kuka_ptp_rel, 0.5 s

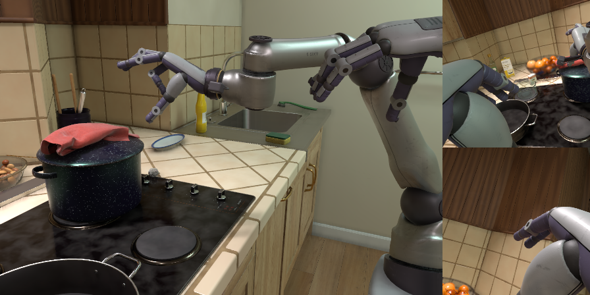R joints -39 32 74 66 -41 -63, 663 24 338, 83 21 -51, 55 -25 79, 106, tips 16 -13 135, 28 115 137, 5 116 138, -11 31 88. L joints -95 -23 119 -61 102 105, 237 162 373, 45 -24 -86, -87 -35 -35, 106, tips 17 12 136, 28 -115 137, 6 -116 138, -18 -116 134. Camera 276 712 464, 27 -91 -31, -96 -29 1

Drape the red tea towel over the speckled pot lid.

R: PTP_REL {A1 -0.53, A2 -0.68, A3 0.68, A4 0.43, A5 -0.71, A6 -0.60}
